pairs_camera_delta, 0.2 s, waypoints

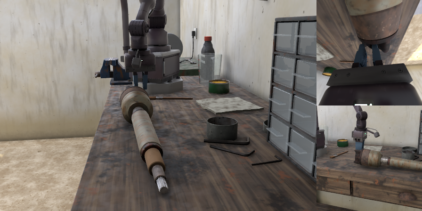R -59 -67 1025, 1 94 33, -99 6 -14, 17. Camera 1169, -2 -97 -25

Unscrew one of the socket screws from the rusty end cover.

position x=+0 y=+1 z=+0 rotation rx=-0.2 ry=-0.1 rz=+0.7
